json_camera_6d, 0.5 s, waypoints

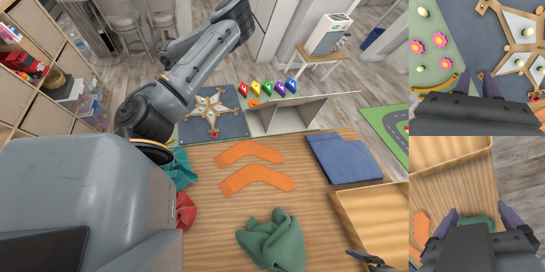R 478 422 413, 14 43 89, 5 90 -44, 94. L -137 -199 802, 0 45 89, 93 34 -17, 30. Base. Head 86 63. Camera 706, 0 -45 -89
{"right": {"position": [0.478, 0.422, 0.413], "rotation": [0.988, -0.108, -0.106, 0.052, 0.899, -0.436], "gripper": 0.094}, "left": {"position": [-0.137, -0.199, 0.802], "rotation": [0.379, -0.827, 0.416, 0.925, 0.339, -0.170], "gripper": 0.030}, "base": [0.000, 0.000, 0.000], "head": [1.499, 1.099]}

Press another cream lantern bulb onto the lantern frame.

{"right": {"position": [0.478, 0.422, 0.413], "rotation": [0.988, -0.108, -0.106, 0.051, 0.898, -0.436], "gripper": 0.094}, "left": {"position": [-0.313, -0.203, 0.837], "rotation": [0.379, -0.826, 0.418, 0.925, 0.339, -0.170], "gripper": 0.030}, "base": [0.000, 0.000, 0.000], "head": [1.499, 1.099]}
